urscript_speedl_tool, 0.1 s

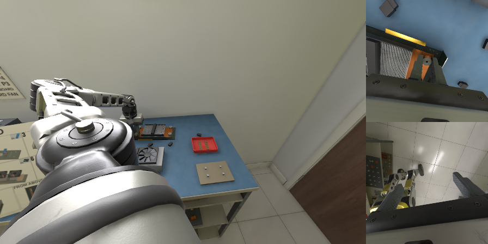R 394 217 -258, 0 100 0, 54 0 -84, 110. L -278 475 551, 0 100 0, -99 0 -12, 18. Base. Head 57 36. Camera 1360, 0 58 81, 100 0 0

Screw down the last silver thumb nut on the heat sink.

speedl(in_tool([0.000, 0.000, 0.000, 0.00, 0.00, 0.00]), a=5) # right
rq_move(0) # right
speedl(in_tool([0.000, 0.000, 0.000, 0.01, -0.01, -2.17]), a=5) # left
rq_move(178) # left
set_base([0.000, 0.000, 0.00])
set_head([0.00, 0.00])
